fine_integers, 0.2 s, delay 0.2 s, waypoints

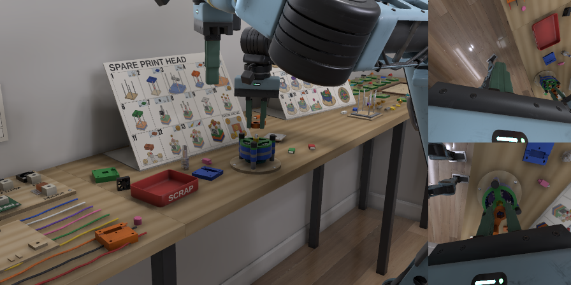R 454 -14 118, 1 1 -100, 96 27 1, 23. L 402 368 301, 0 0 -100, 56 -83 0, 0. Base. Camera 79 1071 429, 39 -87 -30, -91 -41 0
45351,-1392,11813,18914,25049,219,2258,40170,36766,30075,29989,9279,61,0,0,0,0

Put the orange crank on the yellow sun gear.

45375,-1423,11411,18897,25082,261,12,40158,36720,30094,29923,9441,69,0,2,-6,-1
